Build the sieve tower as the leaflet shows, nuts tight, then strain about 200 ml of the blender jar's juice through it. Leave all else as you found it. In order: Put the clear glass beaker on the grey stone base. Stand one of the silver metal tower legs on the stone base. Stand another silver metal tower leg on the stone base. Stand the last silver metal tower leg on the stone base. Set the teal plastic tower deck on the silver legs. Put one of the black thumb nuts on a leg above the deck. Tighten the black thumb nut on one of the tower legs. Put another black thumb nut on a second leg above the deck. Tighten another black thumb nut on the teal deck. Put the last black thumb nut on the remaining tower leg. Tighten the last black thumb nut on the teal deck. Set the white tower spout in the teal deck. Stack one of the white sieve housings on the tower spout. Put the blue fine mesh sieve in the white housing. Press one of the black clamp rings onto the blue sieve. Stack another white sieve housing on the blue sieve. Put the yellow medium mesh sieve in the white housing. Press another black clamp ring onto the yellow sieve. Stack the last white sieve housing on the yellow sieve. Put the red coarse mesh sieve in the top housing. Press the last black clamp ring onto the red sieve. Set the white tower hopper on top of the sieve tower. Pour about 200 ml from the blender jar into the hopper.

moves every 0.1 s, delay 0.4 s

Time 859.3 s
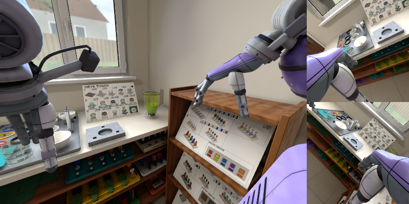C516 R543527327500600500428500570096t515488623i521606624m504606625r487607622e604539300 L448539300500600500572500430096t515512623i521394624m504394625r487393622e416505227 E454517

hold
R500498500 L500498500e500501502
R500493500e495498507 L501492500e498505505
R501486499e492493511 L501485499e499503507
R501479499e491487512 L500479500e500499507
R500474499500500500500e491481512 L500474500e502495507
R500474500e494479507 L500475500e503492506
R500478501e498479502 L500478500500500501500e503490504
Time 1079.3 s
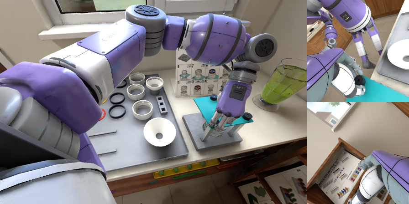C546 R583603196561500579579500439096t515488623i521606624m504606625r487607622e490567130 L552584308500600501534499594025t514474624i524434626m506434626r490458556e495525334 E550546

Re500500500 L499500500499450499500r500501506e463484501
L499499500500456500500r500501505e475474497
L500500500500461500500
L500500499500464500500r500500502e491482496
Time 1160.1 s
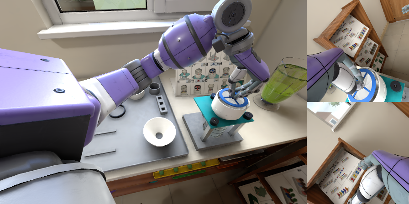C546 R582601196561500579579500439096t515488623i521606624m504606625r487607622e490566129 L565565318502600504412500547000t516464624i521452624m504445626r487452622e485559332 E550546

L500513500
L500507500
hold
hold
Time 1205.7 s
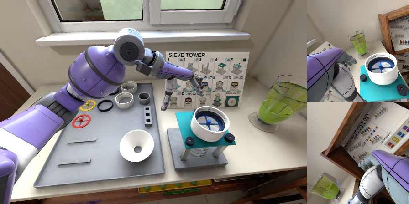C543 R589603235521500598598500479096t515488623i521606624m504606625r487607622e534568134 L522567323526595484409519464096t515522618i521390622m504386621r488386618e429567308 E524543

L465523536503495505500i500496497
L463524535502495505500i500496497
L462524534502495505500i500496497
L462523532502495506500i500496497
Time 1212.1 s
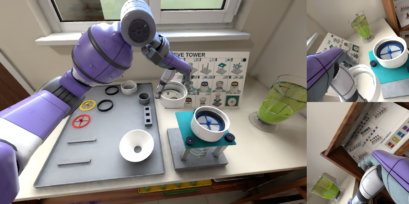C543 R589602235521500598598500479096t515488623i521606624m504606625r487607622e534567134 L520561326499600501407500463096t515512622i521401626m504402625r488405621e435558314 E524543

L531503474500504500500
L519505484
L507502494500501499500
hold
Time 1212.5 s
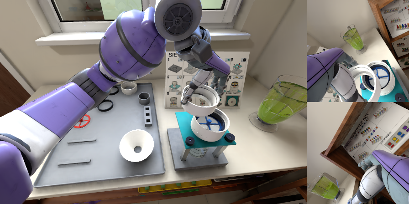C543 R589602235521500598598500479096t515488623i521606624m504606625r487607622e534567134 L537555311500600500405500470096t515513622i521401626m504402625r488405621e455553318 E524543

hold
L500500500
L502502500498500504500
L505506500494500510500e512487501
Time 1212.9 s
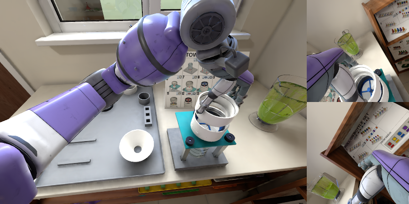C543 R589602235521500598598500479096t515488623i521606624m504606625r487607622e534567134 L544557306500600500404500472096t515513622i521401626m504402625r488405621e464553317 E524543

L505509501494500511500e510484502
L503509501497500506500e502490502
L501506500e497495502
L501502500500500500500t499490502i499506501r501503501e499498501
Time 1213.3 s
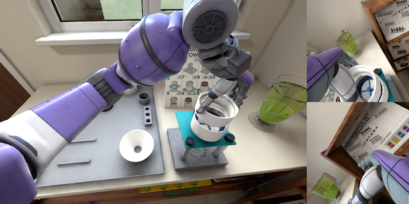C543 R589602235521500598598500479096t515488623i521606624m504606625r487607622e534567134 L545557306496600498404496472096t515513622i521401626m504403625r488405621e465553317 E524543

L502500501
L503500501
L502501500501500498500t500490502i499504501r500502500
L499503499502500495500
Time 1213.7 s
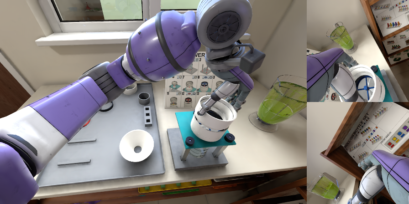C543 R589602235521500598598500479096t515488623i521606624m504606625r487607622e534567134 L546561306488599494405487473096t515513622i521401626m504402625r488405621e466549318 E524543

L496503499502500493500
L496503500502500492500
L497505499501500494500
L497506499
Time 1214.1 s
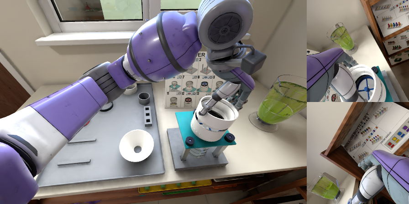C543 R589602235521500598598500479096t515488623i521606624m504606625r487607622e534567134 L546561306490599495404488473096t515513622i520402626m504402625r488405622e467549318 E524543

L499505499
L500502500500500500500
L500501500
Lt498490502i500506501
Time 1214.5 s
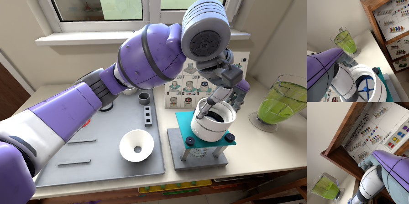C543 R589602235521500598598500479096t515488623i521606624m504606625r487607622e534567134 L545563305499600497404498473096t516513622i520401626m504403625r488405622e461553318 E524543

hold
Lt499495501i500503500m500505500r500501500
Lt501500500i500499500m500500501r500500501
Lt500501500i500498500m500499500r500499500
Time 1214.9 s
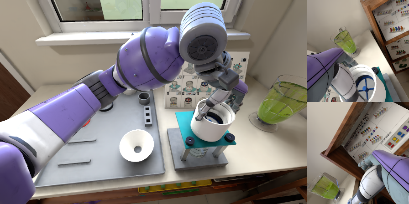C543 R589602235521500598598500479096t515488623i521606624m504606625r487607622e534567134 L545563305499600497404499473096t516513622i520401626m504403625r488405622e460554318 E524543

Lt500502500i500498500m500499500r500498500
Lt500502500i500498500m500498500r500498500
Lt500502500i500497499m500497500r500497500
Lt499505497i500489494m500490498r500488498
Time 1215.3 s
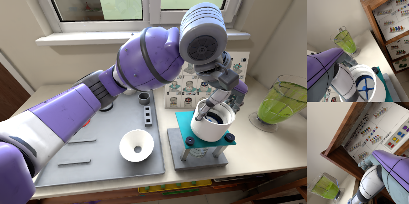C543 R589602235521500598598500479096t515488623i521606624m504606625r487607622e534567134 L545564305499600497404498473096t516513622i521400626m504401626r488405622e460554318 E524543

Lt499506496i500487493m500487496r500484496
Lt499504498i500490495m500490496r500487496
Lt500500499i500496499
Lt500499500i500500501
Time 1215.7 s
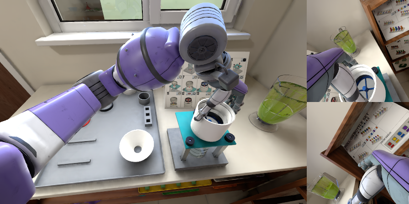C543 R589602235521500598598500479096t515488623i521606624m504606625r487607622e534567134 L545564305499600497404498473096t516517621i521397625m504398626r488402622e460554318 E524543

hold
Lt500499500
hold
L500491500
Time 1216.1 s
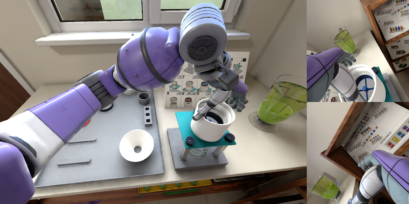C543 R589602235521500598598500479096t515488623i521606624m504606625r487607622e534567134 L545564305499600497404498473096t515521619i521386620m504387621r488386618e460554318 E524543

L500475500
L500472500
L500484499
hold
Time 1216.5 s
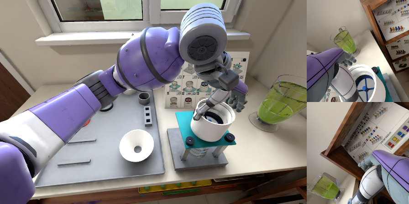C543 R589602235521500598598500479096t515488623i521606624m504606625r487607622e534567134 L545562305499600497404498473096t515519619i521387621m504387621r488386618e461553318 E524543

hold
hold
L493496506500499500500t500495503i500508504m500505503r500506503
L483493513500498500500t500489505i500513505m500511504r500512504
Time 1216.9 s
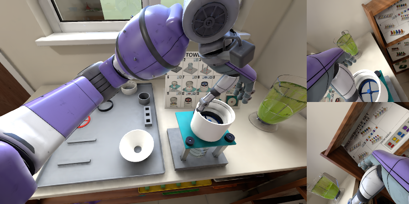C543 R589602235521500598598500479096t515488623i521606624m504606625r487607622e534567134 L545555305499600497404498473096t515519619i521387621m504387621r488386618e463549319 E524543

L469494522501497500500t500488505i500515504m500512503r500512503
L459499529501495500500t500490503i500511502m500511502r500510501
L454505532500494500500t500492501i500509500m500511500r500511500
L455511530500495500500t500494500i500511500m500512500r500512500
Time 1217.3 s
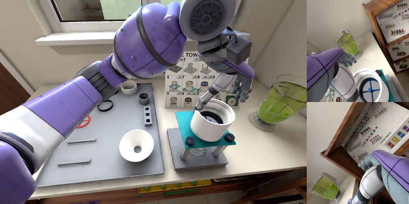C543 R589602235521500598598500479096t515488623i521606624m504606625r487607622e534567134 L543554307499600497404498472096t515517621i521391623m504389623r488389619e462549319 E524543

L455517529500495500500t499494500i500511500m500512500r500512500
L456520528500495500500t499491500i500511500m500512500r500512500
L456522528500495500500t500489500i500511500m500512500r500512500
L456522527501495501500t500490500i500511500m500512500r500512500
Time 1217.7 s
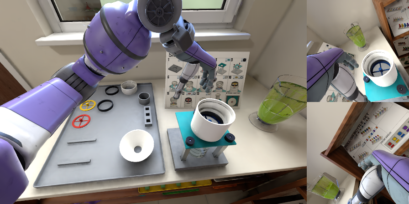C543 R589602235521500598598500479096t515488623i521606624m504606625r487607622e534567134 L526554319500600498406499465083t516504625i521407626m504405625r488405621e446550319 E524543

L455523526501495501500t500490500i500511500m500512500r500511500
L454523525500495500500t500490500i500506500m500505500r500505500
L455522524500495500500t500490500i500504500m500505500r500504500e461493475
L455522524501495500500t500494500m500501500e464489475
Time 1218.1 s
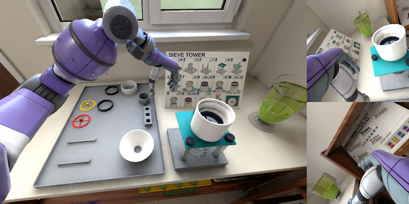C543 R589602235521500598598500479096t515488623i521606624m504606625r487607622e534567134 L504564333500600498410499457054t515491625i521423626m504422625r488422621e420555310 E524543

L454522523501494500500t501491498i500507498m500505499e467488474
L453523523500494500500t500498500i501500500m500501500e472486476
L453523522500495500500t500494499i500502500m500501500
L453523521500495501500t501485497i500506499m500503499
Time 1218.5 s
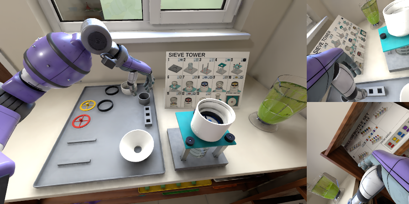C543 R589602235521500598598500479096t515488623i521606624m504606625r487607622e534567134 L487573342500600498412499452037t515481625i521430626m504429625r488429621e407554302 E524543

L452522521501495501500t500498500i500500499m499500500
L453522520501495500500t500504501i500496500m500499500
L453522519500495500500i500494501
L452522518500495500500
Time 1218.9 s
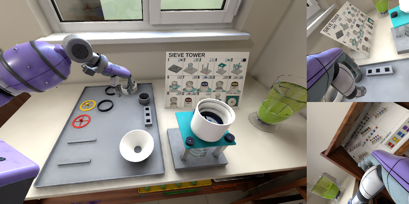C543 R589603235521500598598500479096t515488623i521606624m504606625r487607622e534567134 L467583352501600499417500445028t515475624i521433625m504432625r488430621e394548291 E524543

L452522518501495500500
L452522517501495501500
L451522517500495501500
L451522516500495500500
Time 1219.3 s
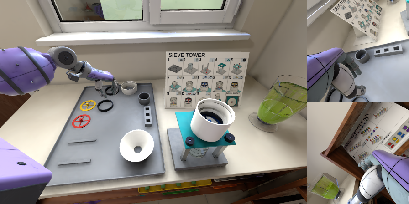C543 R589603235521500598598500479096t515488623i521606624m504606625r487607622e534568134 L446592360501600499421500439029t515475624i521431625m504431625r488430621e388542285 E524543

L451523515501495500500
L453522514501495501500
L466520510500496501500
L479519506e508513506
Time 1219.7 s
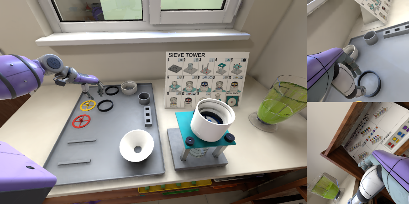C543 R589603235521500598598500479096t515488623i521606624m504606625r487607622e534568134 L425602368501600500426500433030t515476624i521431625m504431625r488430621e387542284 E524543

L492512502500499501500e503504503
L498504501
hold
hold
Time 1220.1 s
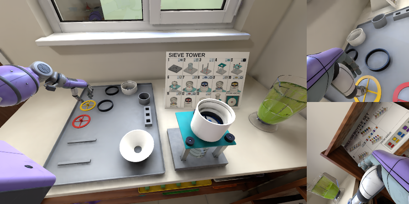C543 R589602235521500598598500479096t515488623i521606624m504606625r487607622e534567134 L408611373501600500430501429030t515476624i521431625m504431625r488430621e390550285 E524543

L500509499
L500517498
L500518499
L500513500
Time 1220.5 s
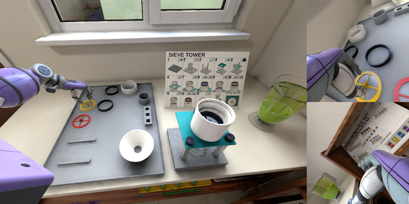C543 R589602235521500598598500479096t515488623i521606624m504606625r487607622e534567134 L407613373500600500430500428030t515476624i521431625m504431625r488430621e391551286 E524543

L500507500
hold
hold
Lt500497500i500502500m500502500r500502500
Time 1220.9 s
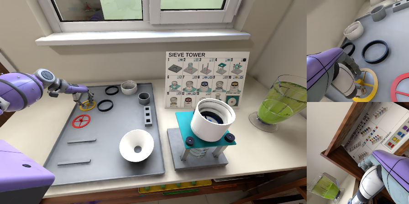C543 R589602235521500598598500479096t515488623i521606624m504606625r487607622e534567134 L407619373500600500430500428030t515476624i521431625m504431625r488430621e392553287 E524543

Lt500495500i500504500m500504500r500505500
Lt500495500i500504500
Lt500495500i500504500m500504500r500505500
Lt500496500i500504500m500504500r500505500
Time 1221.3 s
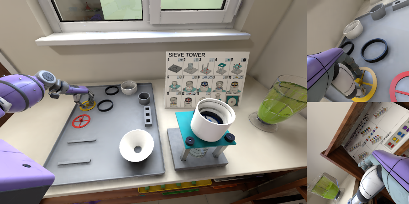C543 R589602235521500598598500479096t515488623i521606624m504606625r487607622e534567134 L407620373500600500430500428030t515476624i521431625m504431625r488430621e393554287 E524543

Lt500496500i500504500m500504500r500505500
Lt500496500i500505500m500504500r500505500
Lt500496500i500505500m500504500r500505500
Lt499496500i500505500m500504500r500505500
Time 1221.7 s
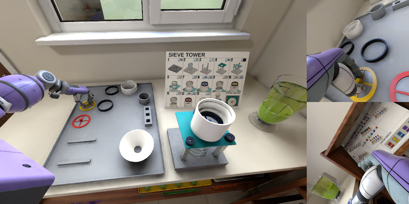C543 R589602235521500598598500479096t515488623i521606624m504606625r487607622e534567134 L407620373500600500430500428019t515470624i521436625m504436625r488436621e393554287 E524543

Lt499496500i500505500m500504500r500505500
Lt499500500i501500500m500504500r500505500
Li500499499m500504500r500504500
Lt501497499i500502499m500499500r500503500
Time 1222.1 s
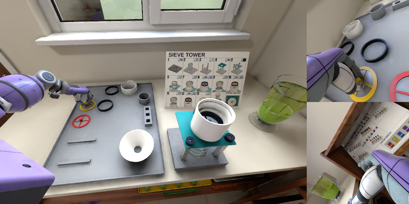C543 R589602235521500598598500479096t515488623i521606624m504606625r487607622e534567134 L407620373500600500430500428009t515465624i521441625m504441625r488442622e393554287 E524543

Lt501492498i499505499m500500499
L500500500t501491498
L500496500i500505499m500502499
L502490500i500506498
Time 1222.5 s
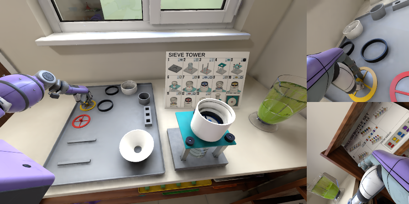C543 R589602235521500598598500479096t515488623i521606624m504606625r487607622e534567134 L407620373500600500430500428007t514465625i521442625m504445625r488448622e393554287 E524543

L509477498500501500500
L518464495500502501500
L532464490500503500500
L544472487500504500500t501492497
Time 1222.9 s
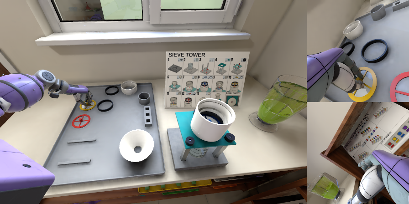C543 R589602235521500598598500479096t515488623i521606624m504606625r487607622e534567134 L407619373500600500430500428005t515463625i521443626m504443625r488449622e393554287 E524543

L549478485500505500500t501491497i499506498m500503499
L549478485500505499500t501490497
L548478484500505499500i499507498
L549477484500505499500
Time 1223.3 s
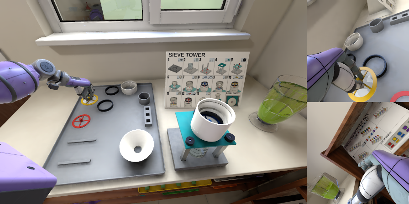C543 R589602235521500598598500479096t515488623i521606624m504606625r487607622e534567134 L417606370499600500428500431004t515463625i521444626m504444625r488449622e388545284 E524543

L548477483499506500500
L547478483499505500500
L547478482500505499500e508509510
L547477481500505499500e511511513
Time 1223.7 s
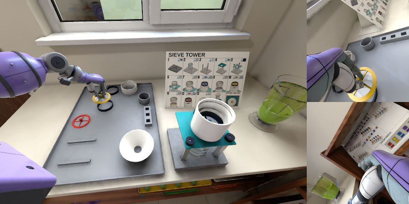C543 R589602235521500598598500479096t515488623i521606624m504606625r487607622e534567134 L438596363499600501423500436004t515462624i521444626m504444625r488449622e387539283 E524543

L546477480500505500500
L548477479500506500500
L547477479500505500500
L547477478499505499500
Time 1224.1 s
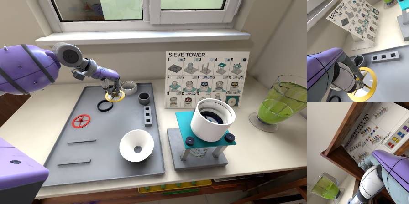C543 R589602235521500598598500479096t515488623i521606624m504606625r487607622e534567134 L458586355499600500418500442004t515462624i521444626m504444625r488449622e389543286 E524543

L545478478499505499500t501492497
L545478477500506500500t500493498
L545477476500505500500i500506498m500502499
L545477475499505500500t501493498
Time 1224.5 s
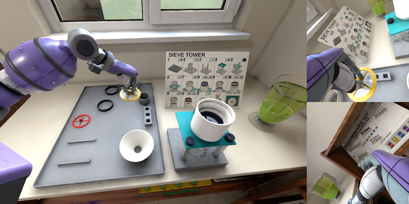C543 R589602235521500598598500479096t515488623i521606624m504606625r487607622e534567134 L479576346499600501414500448004t515462624i521444626m504444625r488449622e398551294 E524543

L545477475499505500500t501492498
L543478475500505499500t501493498
L543478474500505499500
L543478473500505500500
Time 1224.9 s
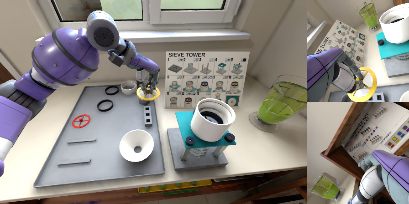C543 R589602235521500598598500479096t515488623i521606624m504606625r487607622e534567134 L498567336499600500411500455004t514463625i521444626m504444625r488449622e412555305 E524543

L544482472500506500500
L545488470500506500500
L544494469500505500500
L543499470500505499500
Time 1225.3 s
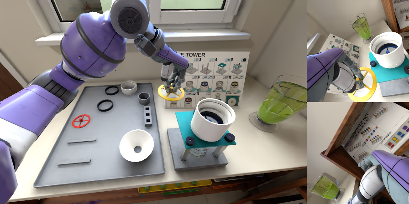C543 R589602235521500598598500479096t515488623i521606624m504606625r487607622e534567134 L517557325500600500408500462004t514463625i521444626m504444625r488449622e432553315 E524543

L533505476500504499500
L520509486500502499500
L508507494500501499500
L502503498
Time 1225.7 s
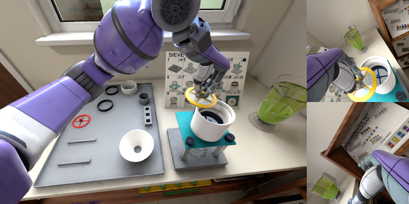C543 R589602235521500598598500479096t515488623i521606624m504606625r487607622e534567134 L536552312499600500405499469004t514463625i521444626m504444625r488449622e453549319 E524543

hold
hold
L498506500499500497500
L497511500498500495500
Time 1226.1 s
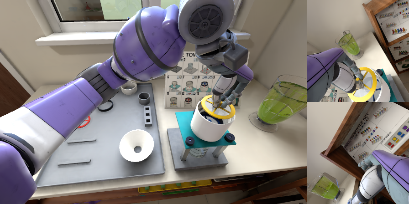C543 R589602235521500598598500479096t515488623i521606624m504606625r487607622e534567134 L544555306500600500404500473004t514463625i521444626m504444625r488449622e462550319 E524543

L498512500499500496500
L499512500
L500514499
L500514500
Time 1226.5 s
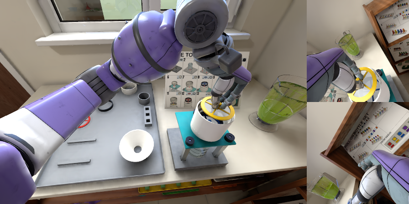C543 R589602235521500598598500479096t515488623i521606624m504606625r487607622e534567134 L543557306503600499404502473004t514463625i521444626m504444625r488449622e461551318 E524543

L500514501
L500512501
L500508500
hold
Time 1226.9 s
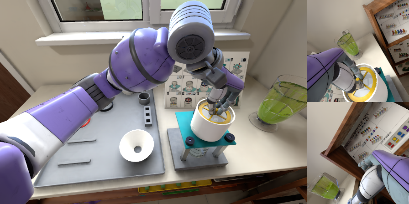C543 R589602235521500598598500479096t515488623i521606624m504606625r487607622e534567134 L543562306505600499404505472004t514463625i521444626m504444625r488449622e457556317 E524543

hold
Lt501497499i500503499m500501500
Lt500501500i500501500m500501500
Li500499500m500499500r500499500
